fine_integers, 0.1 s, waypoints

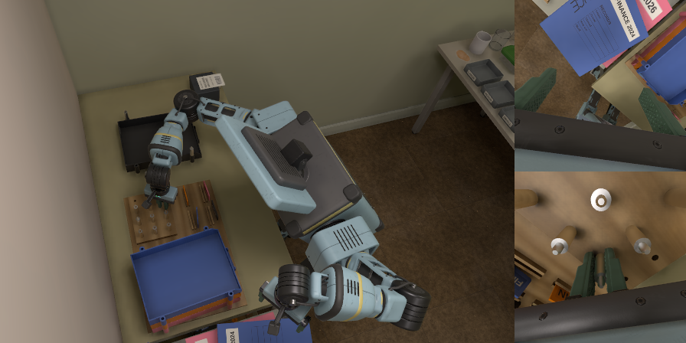R 495 -258 38, 0 0 -100, 77 -63 0, 14. L 357 371 431, 0 0 -100, 45 -89 1, 110. Base. Camera 649 627 1611, -29 -47 -83, -91 42 8
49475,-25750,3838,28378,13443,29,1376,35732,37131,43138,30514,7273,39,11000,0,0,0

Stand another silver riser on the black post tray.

49475,-25753,4244,28382,13431,12,0,35708,37088,43118,30508,7102,27,11000,-35,-65,-4
